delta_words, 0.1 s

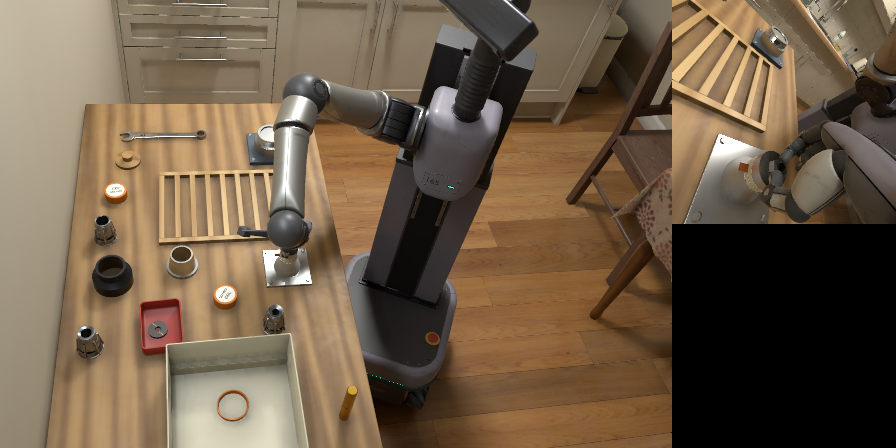R 49 1091 865, -1 100 0, 33 0 95, 6, tips 15 25 90, 15 50 92, 6 37 53, -8 36 47. Base. Camera 1164, 10 75 65, 99 -13 0

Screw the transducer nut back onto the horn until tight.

R left 1 down 1 near 2 cw 36 close 6t499503498i502492496m500500500r500500500 B500500500
